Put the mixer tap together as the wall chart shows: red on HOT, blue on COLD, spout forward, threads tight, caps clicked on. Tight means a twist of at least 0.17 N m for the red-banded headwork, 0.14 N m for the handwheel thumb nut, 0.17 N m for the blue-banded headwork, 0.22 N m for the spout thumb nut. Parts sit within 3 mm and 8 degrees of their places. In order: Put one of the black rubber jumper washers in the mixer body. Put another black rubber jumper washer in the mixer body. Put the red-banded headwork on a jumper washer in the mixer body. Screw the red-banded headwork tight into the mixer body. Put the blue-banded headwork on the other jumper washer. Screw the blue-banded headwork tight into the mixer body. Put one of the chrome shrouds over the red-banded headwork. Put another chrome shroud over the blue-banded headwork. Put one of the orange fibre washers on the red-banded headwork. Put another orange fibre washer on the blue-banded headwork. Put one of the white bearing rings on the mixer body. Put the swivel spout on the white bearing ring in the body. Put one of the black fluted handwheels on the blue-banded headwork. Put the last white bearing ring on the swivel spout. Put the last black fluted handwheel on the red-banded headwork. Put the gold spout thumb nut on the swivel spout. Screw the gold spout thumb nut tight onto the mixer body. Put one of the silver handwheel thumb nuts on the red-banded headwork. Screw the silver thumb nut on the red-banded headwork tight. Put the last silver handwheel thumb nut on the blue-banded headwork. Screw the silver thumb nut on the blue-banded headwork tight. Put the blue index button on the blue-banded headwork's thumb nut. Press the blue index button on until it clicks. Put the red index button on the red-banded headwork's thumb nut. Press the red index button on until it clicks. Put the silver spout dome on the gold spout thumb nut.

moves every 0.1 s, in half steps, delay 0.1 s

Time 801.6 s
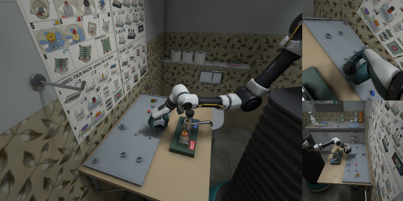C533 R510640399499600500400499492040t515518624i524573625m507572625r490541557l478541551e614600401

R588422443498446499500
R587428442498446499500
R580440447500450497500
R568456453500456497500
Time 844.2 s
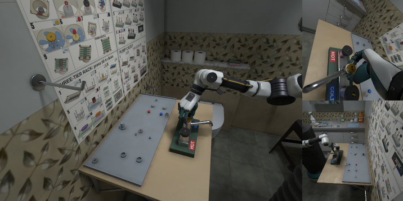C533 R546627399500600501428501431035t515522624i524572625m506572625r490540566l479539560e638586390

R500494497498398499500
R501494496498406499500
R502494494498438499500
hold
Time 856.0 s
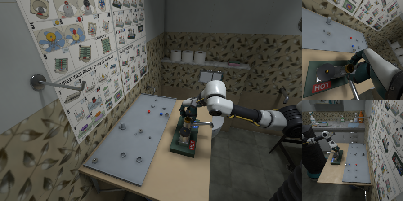C533 R546625399501600500434500575036t515521625i524572625m506573626r490540566l479539560e636600361

R502492497499400502500
R501492498499400502500
R501492498498400499500
R501494498498412499500
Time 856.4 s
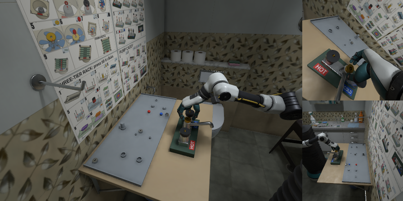C533 R546625399500600501400500509036t515521625i524572625m506573626r490540566l479539560e646594380

R498492499497430500500
R498494499497458500500
R501496498497484500500
hold
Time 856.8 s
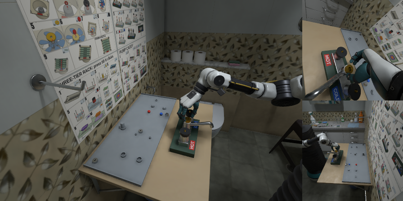C533 R545624399500600501409500459036t515521625i524572625m506573626r490540566l479539560e643587390

hold
R501496498500500500500
hold
hold
hold
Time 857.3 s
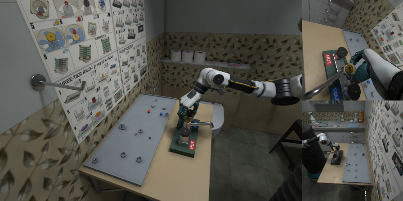C533 R546624399500600500409500457036t515521625i524572625m506573626r490540566l479539560e643587391

R510488500500506500500
R522480501500514500500
R548480502501534498500
R571484504501552498500
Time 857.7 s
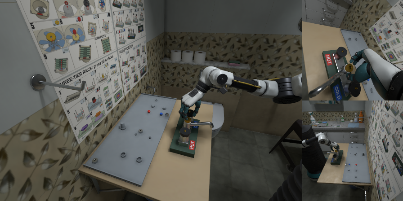C533 R549622399500600500406500465036t515521625i524572625m506573626r490540566l479539560e646586393

R586492503500562500500
R594500504499566502500
R589510503499564502500
R576522501500558500500
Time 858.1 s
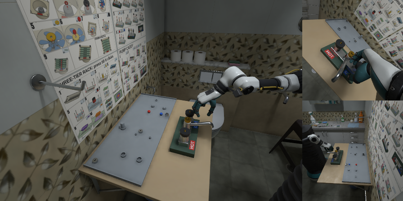C533 R567621401500600500400500510036t515521625i524572625m506573626r490540566l479539560e669579401

R552530500500540500500
R526532499500520497500
R506530499500506497500
R498524499
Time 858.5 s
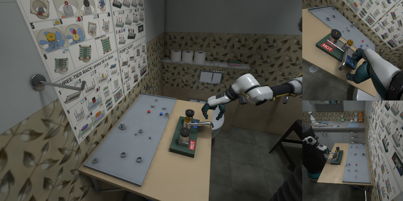C533 R577627401500600500406500534036t515521625i524572625m506573626r490540566l479539560e681579399

R498516499
R498510499
R498506499
hold
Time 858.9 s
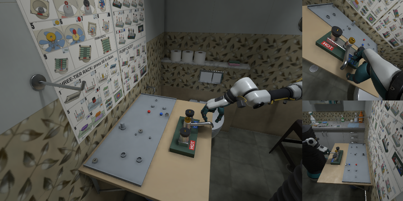C533 R577631401500600500406500534036t515521625i524572625m506573626r490540566l479539560e680583395

R500498497
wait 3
R498498499
R497498500
hold
R497498498
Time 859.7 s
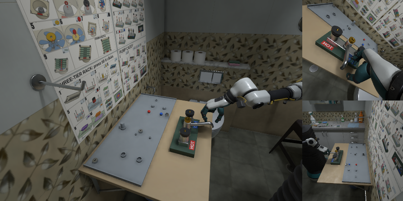C533 R577631401500600500406500534036t515521625i524572625m506573626r490540566l479539560e680583394

hold
hold
R499498494
R500498490
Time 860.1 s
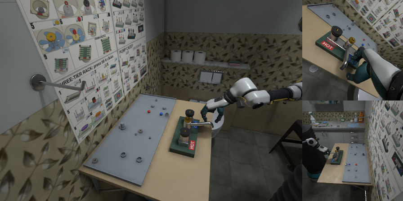C533 R576631401500600500406500534036t515521625i524572625m506573626r490540566l479539560e680583394

R499498484
R496496482
R495496479
R496496478
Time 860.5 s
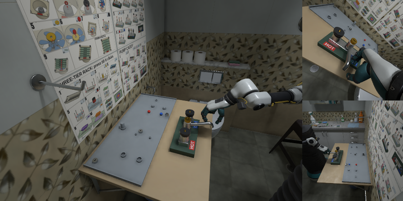C533 R576631398500600500406500534036t515521625i523572625m506573626r490540566l479539560e680586391

R496496475
R495496476
R495496479
R496496482
